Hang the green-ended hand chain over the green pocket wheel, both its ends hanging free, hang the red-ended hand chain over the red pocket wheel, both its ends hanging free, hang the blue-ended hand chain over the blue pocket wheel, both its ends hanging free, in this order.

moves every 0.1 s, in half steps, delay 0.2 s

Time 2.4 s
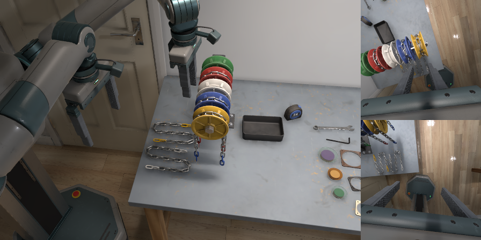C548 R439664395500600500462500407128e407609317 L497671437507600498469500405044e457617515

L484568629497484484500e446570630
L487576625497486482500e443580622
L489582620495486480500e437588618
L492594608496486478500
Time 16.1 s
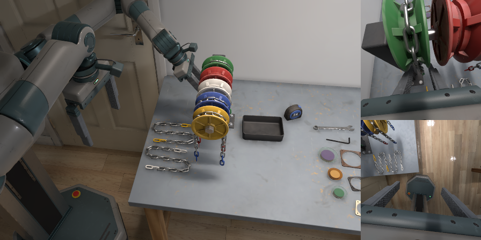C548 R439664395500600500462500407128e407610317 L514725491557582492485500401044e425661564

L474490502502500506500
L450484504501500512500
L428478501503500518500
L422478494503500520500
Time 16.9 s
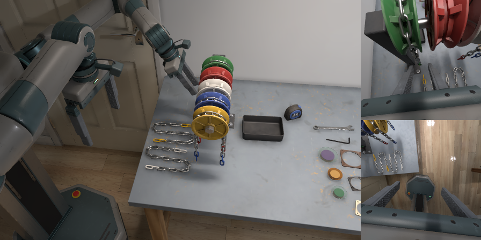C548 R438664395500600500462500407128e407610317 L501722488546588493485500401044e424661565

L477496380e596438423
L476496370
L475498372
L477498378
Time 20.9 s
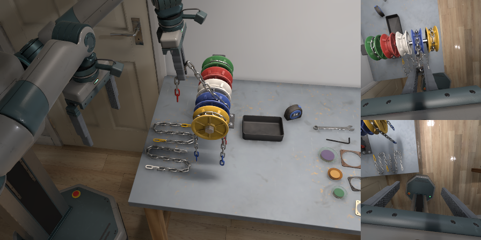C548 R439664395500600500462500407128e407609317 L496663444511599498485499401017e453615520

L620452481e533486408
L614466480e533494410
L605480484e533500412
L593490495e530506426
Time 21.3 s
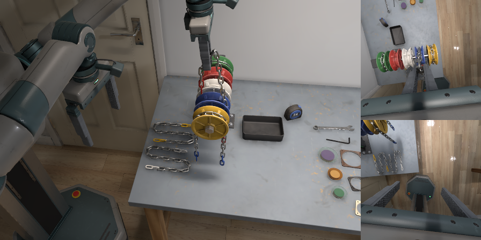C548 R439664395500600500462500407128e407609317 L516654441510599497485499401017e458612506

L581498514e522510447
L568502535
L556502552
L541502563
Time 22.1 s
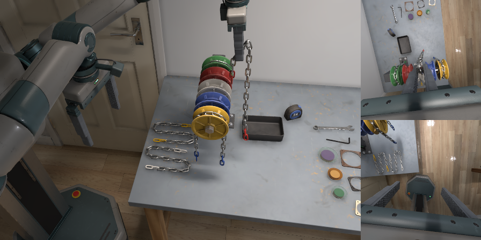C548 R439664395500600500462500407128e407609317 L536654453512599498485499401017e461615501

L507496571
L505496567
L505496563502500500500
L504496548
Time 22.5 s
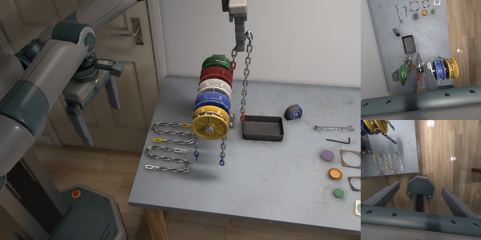C548 R439664395500600500462500407128e407609317 L538654464512599498485499401017e460617506

hold
L497496512
hold
hold
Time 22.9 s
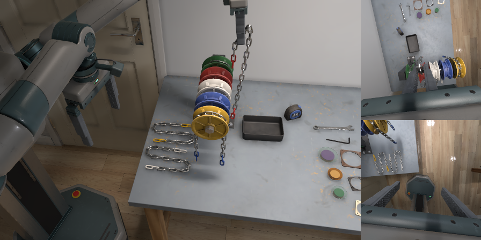C548 R439664395500600500462500407128e407609317 L539654471512599498485500401017e460617509

hold
hold
hold
hold
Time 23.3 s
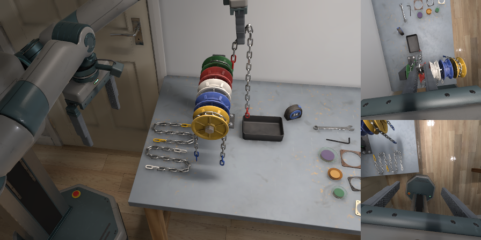C548 R439664395500600500462500407128e407609317 L539654471512599498485500401017e460617509

hold
hold
L494496498
hold
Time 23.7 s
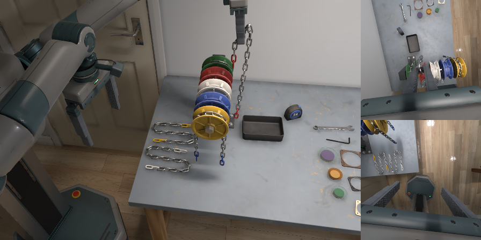C548 R439664395500600500462500407128e407609317 L539654471512599498485500401017e460617509

hold
hold
hold
hold
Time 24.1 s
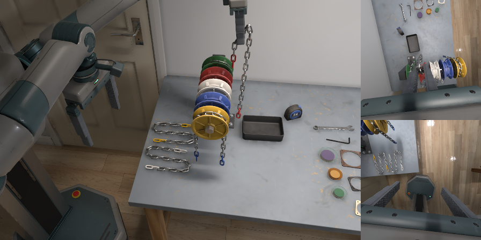C548 R439664395500600500462500407128e407609317 L539654471512599498485500401017e460617509

hold
hold
hold
hold
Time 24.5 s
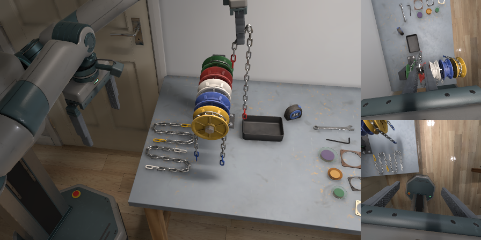C548 R439664395500600500462500407128e407609317 L539654471512599498485500401017e460617509

L482492501
L466490501498500498500e486494525
L441490506
L419492508
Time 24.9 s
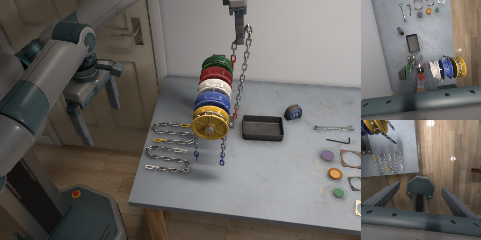C548 R439665395500600500462500407128e407609317 L537654471512599498485500401017e459617511

L397498512
L380508517
L370522518
L366536518e453534593
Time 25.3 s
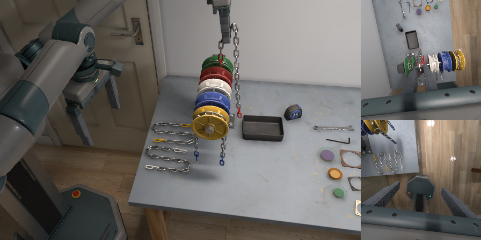C548 R439664395500600500462500407128e407609317 L523654473514599498485500401017e452618524

L370552518e453540587
L376568517e458550581
L387582516e462558573
L397596514e465562568
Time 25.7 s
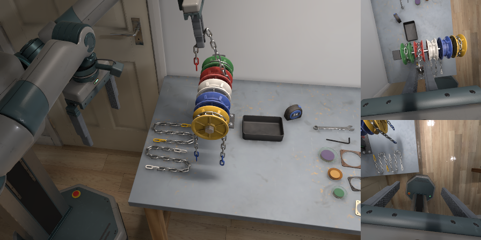C548 R439664395500600500462500407128e407610317 L503662476514599498485500401017e444624540

L413608512500500500500
L427616509498500496500
L447624506499500492500
L466630503497500488500
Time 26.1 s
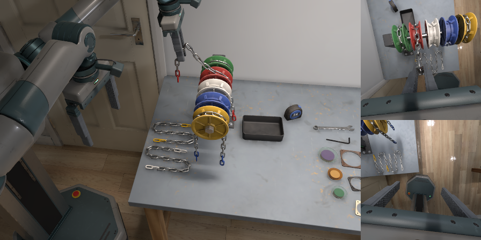C548 R439664395500600500462500407128e407609317 L488679478515599498485500401017e438635550

L488632499497500484500
L506632496495500482500e484558525
L531628492496502476500e489550519
L553622490494502471500e495540510
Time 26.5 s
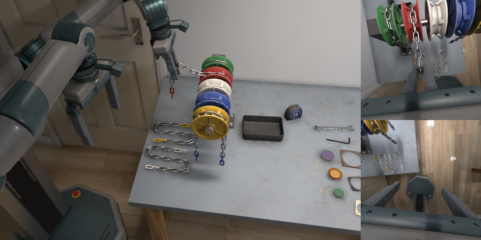C548 R439664395500600500462500407128e407610317 L485701478522597497486500401017e435646556

L575608486493502463500e502538504
L592590483493500461500
L594564483493500459500
L587540484495500464500
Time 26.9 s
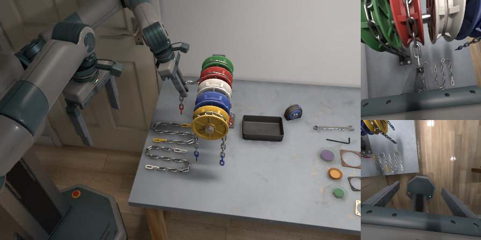C548 R439664395500600500462500407128e407610317 L496720477538592494485500401017e435652557

L571518487494502469500
L555506490496502476527
L533498492
L516496495499500492500
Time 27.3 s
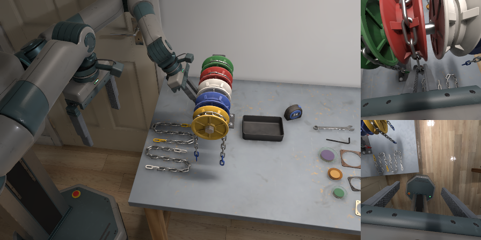C548 R439664395500600500462500407128e407610317 L509725475554584491485500401017e437655556

L504496498
hold
hold
hold
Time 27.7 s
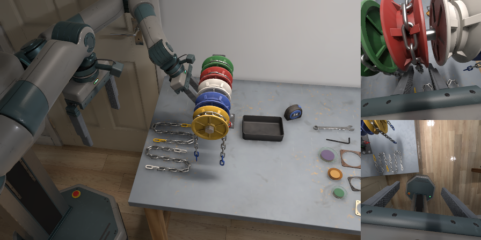C548 R439664395500600500462500407128e407610317 L511725474557582491485500401044e437655556

hold
hold
L500498500
hold
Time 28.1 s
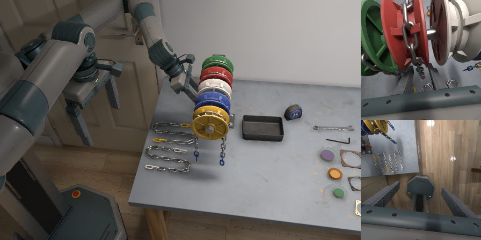C548 R439664395500600500462500407128e407610317 L511725474557582491485500401044e437655556

hold
hold
hold
hold
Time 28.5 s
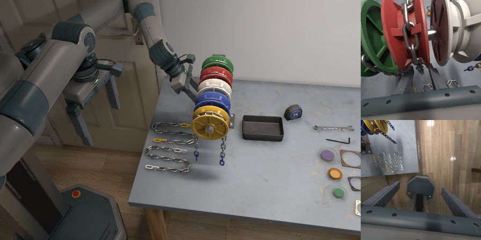C548 R439664395500600500462500407128e407610317 L512725474557582491485500401044e437655556

hold
hold
hold
hold
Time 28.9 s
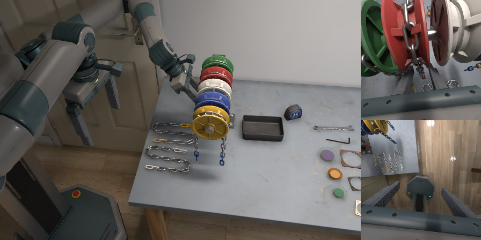C548 R439664395500600500462500407128e407610317 L511725474557582491485500401044e437655556

hold
hold
hold
hold
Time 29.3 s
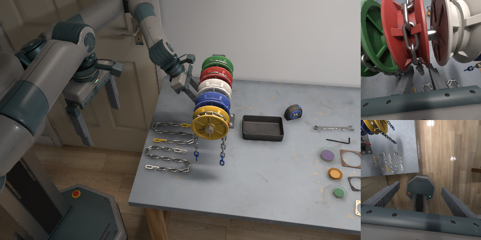C548 R439664395500600500462500407128e407610317 L511725474557582491485500401044e437655556

hold
L494496500
L474490502502500506500
L450484504503500512500
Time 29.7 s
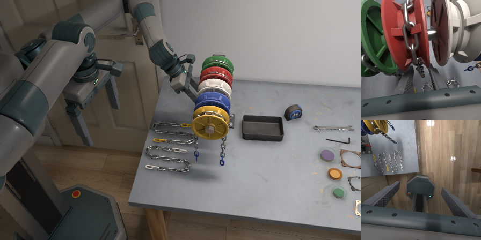C548 R439664395500600500462500407128e407610317 L511725474557582491485500401044e437655556

L430478503505498518500
L422478494505498520500
L436482477503500518500
L453488456503500512500e534472468
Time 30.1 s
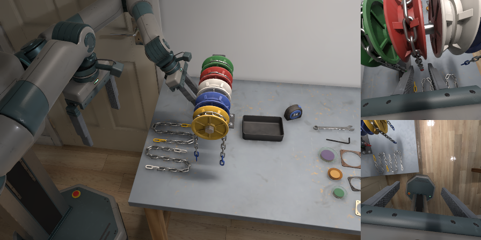C548 R439664395500600500462500407128e407610317 L502723475550586493485500401044e435655557

L469492428e558458444
L475496402e578450420
L477498380e590448400
L476498370e593450385
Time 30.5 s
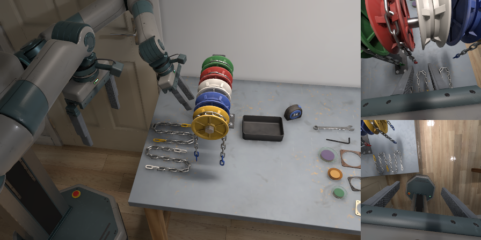C548 R439664395500600500462500407128e407610317 L496722465545589494485500401044e443649550

L476498370
L477498376
L480498390
L485498405
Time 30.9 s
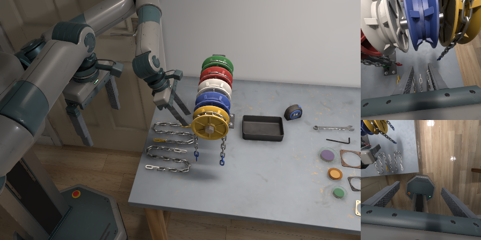C548 R439664395500600500462500407128e407609317 L493722445545589494486501401044e457642531

L498502424498500496500
L515506439497500492500e531500436
L539510455497500486500e523508454
L557514466495502482500e516512467
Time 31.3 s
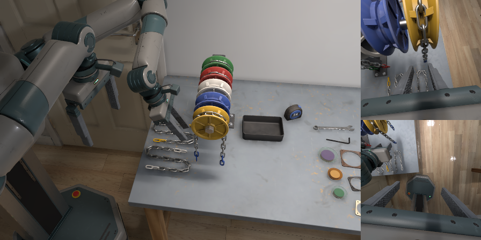C548 R439664395500600500462500407128e407609317 L493722431547588494486501401044e465640517

L558514476495502480500e514520479
L551512486497502482500
L531506492
L514502497498500494500
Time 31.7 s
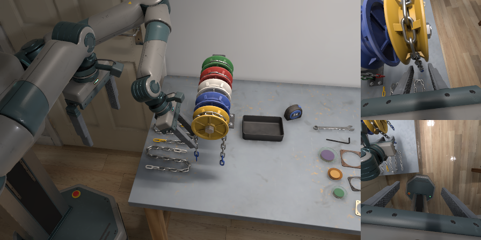C548 R439664395500600500462500407128e407609317 L502725427555583492485500401044e467642512

hold
hold
hold
L498498498500500500460
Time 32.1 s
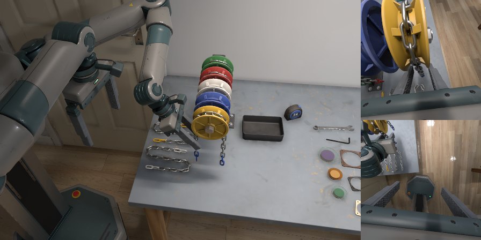C548 R439664395500600500462500407128e407609317 L504725426557582492485500401044e468643512

L498498498500500500460
L498498498500500500473
hold
L486496501502500504500
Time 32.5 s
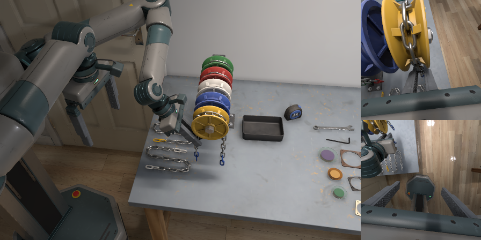C548 R439664395500600500462500407128e407609317 L504725426557582492485500401017e468643512

L466494503503500512500
L435484509504500524500
L407466513505500534500
L393440516507500541500
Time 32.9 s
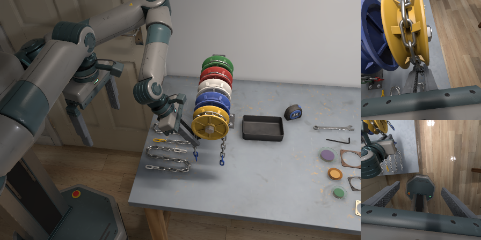C548 R439664395500600500462500407128e407609317 L500725427552585492485500401017e467642513

L391416516507500543500e475438516
L401394513507500541500e471428514
L419378510505500534500
L443366508506500531500
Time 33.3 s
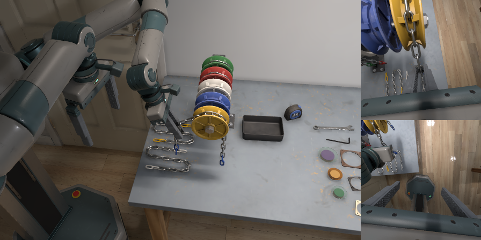C548 R439664395500600500462500407128e407609317 L484714429533594495485500401017e463633516

L468358504504500524500
L492356499505500520500e479442490
L512358495503500514500e481442481
L535362491503500510500e488448473
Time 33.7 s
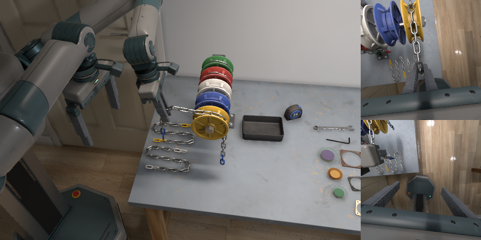C548 R439664395500600500462500407128e407609317 L478692430518598497485500401017e459623517

L555368488502500506500e493454463
L573380485e499462454
L589390485e504468446
L603404484e511474435
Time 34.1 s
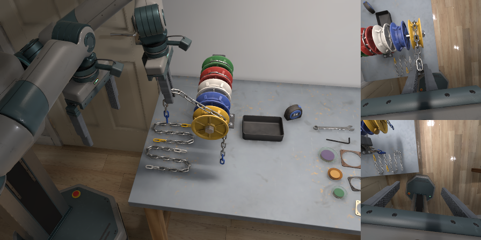C548 R439664395500600500462500407128e407609317 L486671429512599498485500401017e457615512

L614416480500500498500e516480425
L620432481e520486417
L622450479e523494411
L616468482e522502413
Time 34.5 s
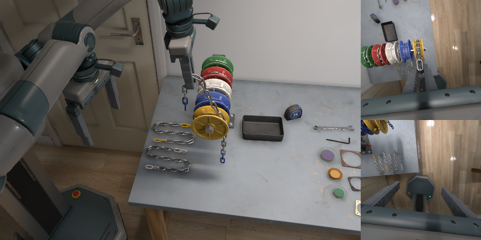C548 R439664395500600500462500407128e407609317 L503657426511599498485499401017e459611501

L605482484e522508415
L591490491e519510427
R496498500 L578498502
L565500513
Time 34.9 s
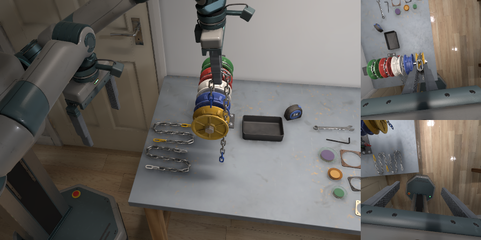C548 R439664395500600500462500407128e407609317 L521653424510599498485499401017e462611488

L553504522
L536502529
L522498532
L509496535
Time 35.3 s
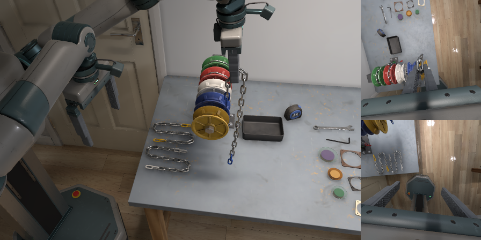C548 R439665395500600500462500407128e407609317 L531654426511599498485500401017e464613484

L503496534
L501496534
L501496534
L502496532
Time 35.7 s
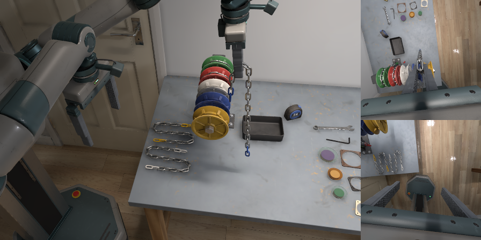C548 R439664395500600500462500407128e407609317 L533654432512599498485500401017e464614487

L500496530
L498496524
hold
hold
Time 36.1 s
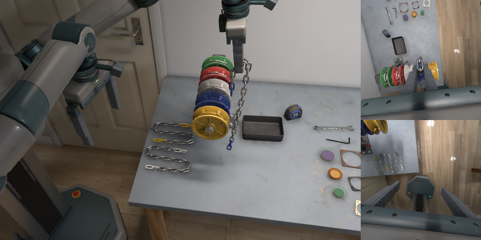C548 R439665395500600500462500407128e407609317 L534654437512599498485500401017e464614491

hold
hold
hold
hold
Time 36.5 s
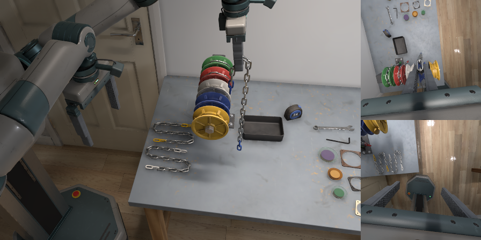C548 R439665395500600500462500407128e407609317 L534654438512599498485500401017e463614492

hold
L494494498
hold
hold
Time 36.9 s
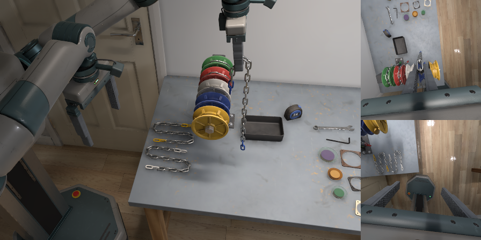C548 R439665395500600500462500407128e407609317 L534654438512599498485500401017e463614492

hold
hold
L496496500
hold
